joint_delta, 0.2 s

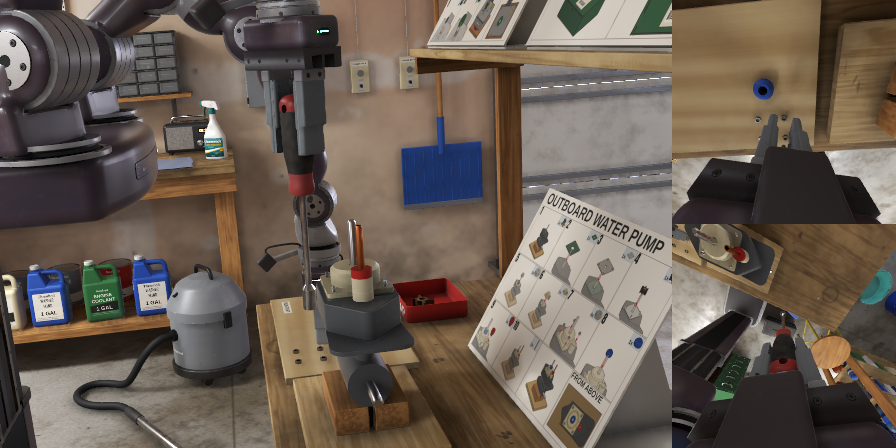R joints 23 2 15 120 0 43 -58, 331 -306 432, -1 0 -100, 58 -82 -1, 32. L joints -14 51 58 63 0 7 -1, 385 110 59, 1 0 -100, -25 -97 0, 19. Torso joints 991. Base. Camera 267 -1110 533, 12 97 -23, 99 -14 -7

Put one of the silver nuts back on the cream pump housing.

R500500500500500501500490 L500505500496499496500500 B500500500
